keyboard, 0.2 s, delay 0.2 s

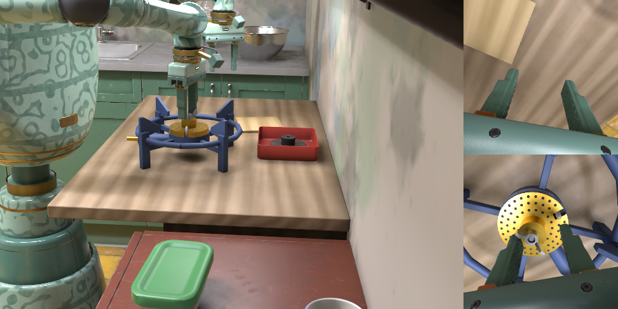R -101 353 1296, -1 100 1, -37 0 -93, 44. L -20 297 1575, 1 100 1, -95 1 -31, 52. Base. Camera 473, 1 34 94, 100 -2 0

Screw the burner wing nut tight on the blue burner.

-
